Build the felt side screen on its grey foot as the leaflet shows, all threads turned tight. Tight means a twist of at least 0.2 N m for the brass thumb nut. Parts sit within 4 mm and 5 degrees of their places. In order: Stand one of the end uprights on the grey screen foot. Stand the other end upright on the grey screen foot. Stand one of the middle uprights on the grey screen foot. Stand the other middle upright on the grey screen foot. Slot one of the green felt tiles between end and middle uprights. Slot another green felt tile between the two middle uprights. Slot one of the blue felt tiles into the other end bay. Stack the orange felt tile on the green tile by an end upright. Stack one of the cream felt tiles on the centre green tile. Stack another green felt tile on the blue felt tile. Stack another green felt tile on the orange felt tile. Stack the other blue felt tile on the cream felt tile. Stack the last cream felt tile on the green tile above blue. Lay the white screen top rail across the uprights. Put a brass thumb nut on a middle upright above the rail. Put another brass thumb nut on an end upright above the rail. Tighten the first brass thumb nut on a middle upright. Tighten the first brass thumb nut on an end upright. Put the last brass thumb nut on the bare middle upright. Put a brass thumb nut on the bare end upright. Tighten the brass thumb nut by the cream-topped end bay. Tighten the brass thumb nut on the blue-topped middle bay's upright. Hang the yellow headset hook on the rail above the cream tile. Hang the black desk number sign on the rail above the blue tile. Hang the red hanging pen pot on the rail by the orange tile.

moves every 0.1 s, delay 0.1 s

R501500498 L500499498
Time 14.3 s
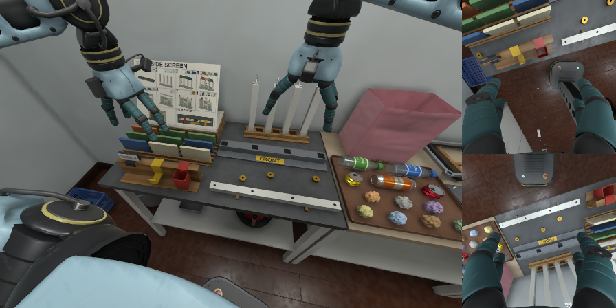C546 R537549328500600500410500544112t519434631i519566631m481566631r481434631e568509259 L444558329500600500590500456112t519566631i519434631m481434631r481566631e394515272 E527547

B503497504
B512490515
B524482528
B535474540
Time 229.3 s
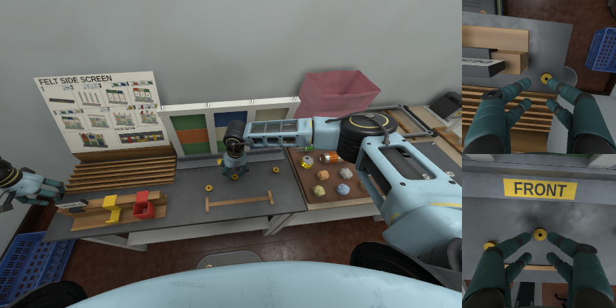C554 R504645331500600500598500519024t519480631i519520631m481520631r481480631e573565307 L340641298501600499404501473023t519520631i519480631m481480631r481520631e376554238 E494555

L492514499
hold
hold
hold
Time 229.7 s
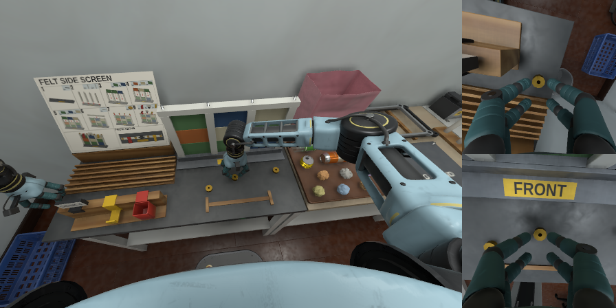C554 R504645331500600500598500519024t519480631i519520631m481520631r481480631e573565307 L338645298500600500405500468023t519520631i519480631m481480631r481520631e376556241 E494555

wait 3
R502499500 L503498500
hold
hold
R502500500 L502499500
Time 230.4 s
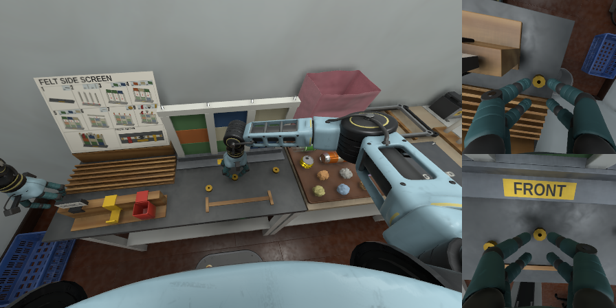C554 R504645331500600500598500519024t519480631i519520631m481520631r481480631e573565307 L338645299500600500405500468023t519520631i519480631m481480631r481520631e376556240 E494555

hold
hold
hold
R501505499 L501504499
R501511499 L501510499
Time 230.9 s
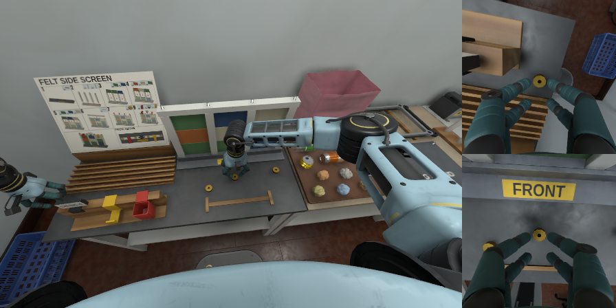C554 R504646331500600500598500519024t519480631i519520631m481520631r481480631e573565307 L338645299500600500405500468023t519520631i519480631m481480631r481520631e376556241 E494555

R501519499 L501518499
R502524499 L501523500
R502525499 L500524500
R502523499 L501522500500500500500
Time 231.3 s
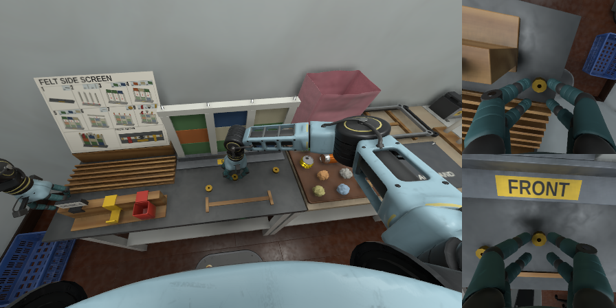C554 R504653331500600500598500519024t519480631i519520631m481520631r481480631e571568306 L338653299500600500405500468023t519520631i519480631m481480631r481520631e377559244 E494555

R501519499 L501518499
R501515499 L501514499
L501509499
R501504499
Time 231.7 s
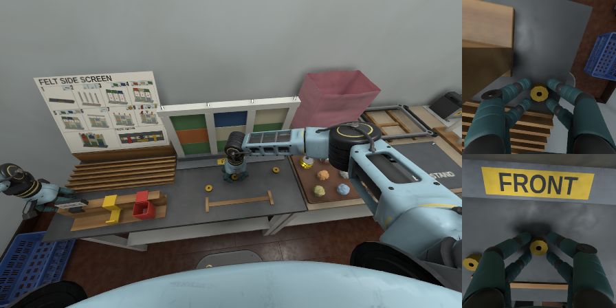C554 R504658331500600500598500519024t519480631i519520631m481520631r481480631e570571306 L338658299500600500405500468023t519520631i519480631m481480631r481520631e379563248 E494555

hold
Rt500505500i500495500m500495500r500506500 Lt500495500i500505500m500505500r500495500
hold
Rt500505500i500495500m500495500 Li500505500m500505500
